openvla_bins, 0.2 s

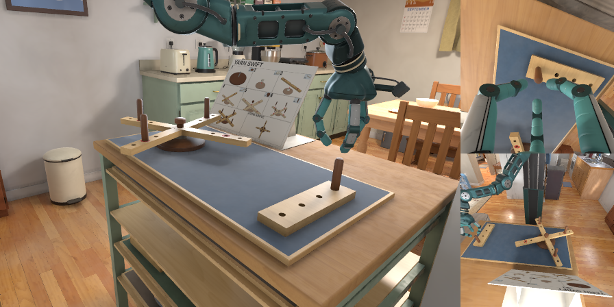R 236 -25 665, -4 94 34, -88 13 -46, 38, tips 0 -28 152, 23 14 153, -24 14 152. Base. Camera 332, 4 -94 -34

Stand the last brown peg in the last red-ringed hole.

129 131 127 129 129 128 65 128 128 128 128 128 128 128 128 128 128 128 128
